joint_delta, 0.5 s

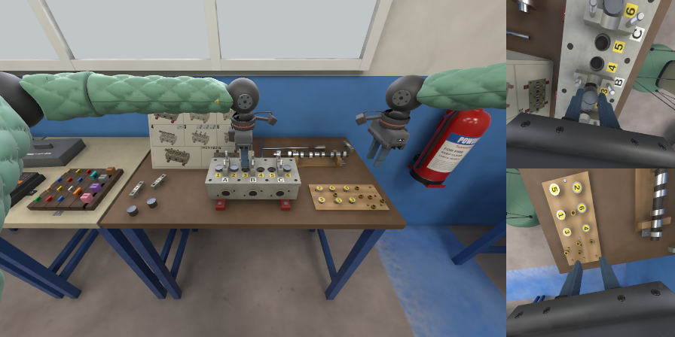R joints -40 120 35 119 106 -71 -47, 654 -393 152, 0 0 -100, 100 3 0, 32. L joints 100 34 -96 115 -83 86 -10, 665 25 143, 0 0 -100, -100 0 0, 27. Torso joints 563. Base. Head 0 39. Camera 148 -3 532, 77 0 -64, 0 -100 0

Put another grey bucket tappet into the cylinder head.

L488499493501486492502473 B500500500
